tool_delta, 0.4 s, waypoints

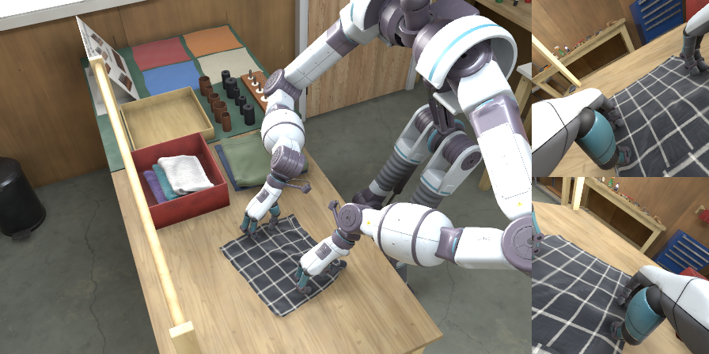R -57 1201 962, 2 100 -3, -84 0 -54, 37, tips 21 29 153, 29 87 154, 6 87 154. L 92 1200 775, -2 100 3, 83 0 56, 44, tips 21 -26 153, 30 -90 155, 6 -90 154. Base. Camera 1221, -3 71 71, 100 4 0

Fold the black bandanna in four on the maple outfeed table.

R500500503500500500501t500499500i500500499m500500500 L500500505500500500501t500500501i500500500m500500501 B500500500
